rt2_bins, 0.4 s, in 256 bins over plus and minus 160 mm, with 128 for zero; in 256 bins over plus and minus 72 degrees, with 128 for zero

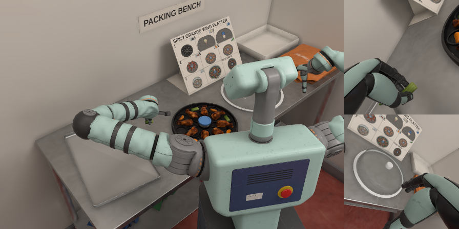R 423 -331 241, 0 0 -100, 100 0 0, 81, tips 13 -10 103, 18 89 104, 3 90 105. L 490 297 77, 7 1 -100, -100 -5 -7, 9, tips 13 -28 104, 17 -50 105, 3 -50 105. Base. Camera -550 359 1024, 74 -12 -66, -17 -99 -1

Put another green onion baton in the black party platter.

0 128 128 128 128 128 128 0 128 128 128 128 128 128 128 128 128 107 80 127 127 128 60 255 128 128 128 128 128 128 128 128 128 128 128 128
